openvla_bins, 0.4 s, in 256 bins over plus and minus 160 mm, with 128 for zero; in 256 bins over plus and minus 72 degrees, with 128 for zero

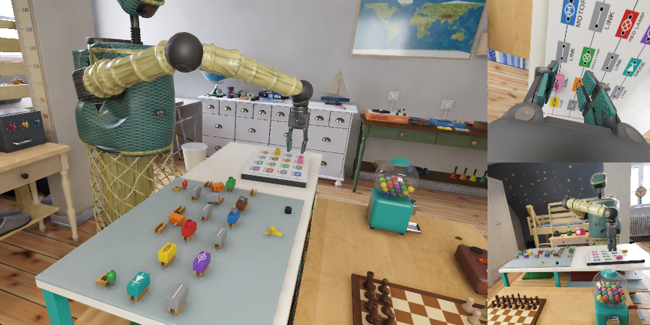R 222 -64 1202, -3 94 35, -94 -14 30, 44. Base. Camera 441, 5 -94 -34

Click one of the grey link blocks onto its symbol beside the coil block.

76 145 70 127 154 138 100 128 128 128
